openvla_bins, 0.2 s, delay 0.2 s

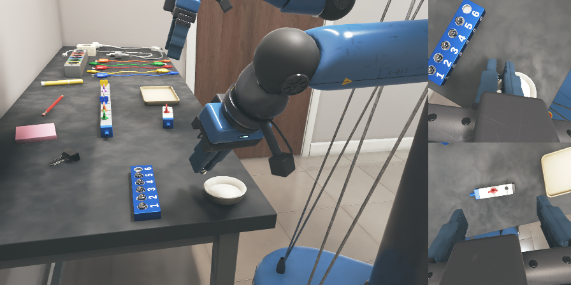R -97 -219 813, -32 88 34, -17 -41 90, 94. L -18 30 553, -45 55 71, 81 -9 58, 11. Camera 1049, 6 -91 -40

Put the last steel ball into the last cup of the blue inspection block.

128 128 128 128 128 128 255 98 123 138 134 118 119 23
